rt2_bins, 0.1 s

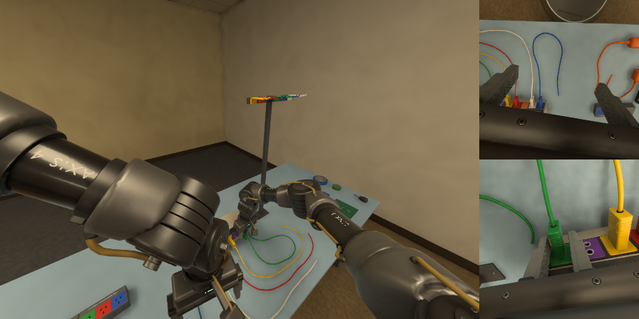R 643 -303 48, 14 3 -99, -20 98 0, 27. L 311 -56 330, 0 0 -100, 0 100 0, 110. Base. Head -25 26. Camera 133 -40 755, 81 -38 -44, -43 -90 0

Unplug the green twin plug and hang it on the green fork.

0 128 128 128 128 128 128 255 128 128 128 128 128 128 0 128 128 128 128 128
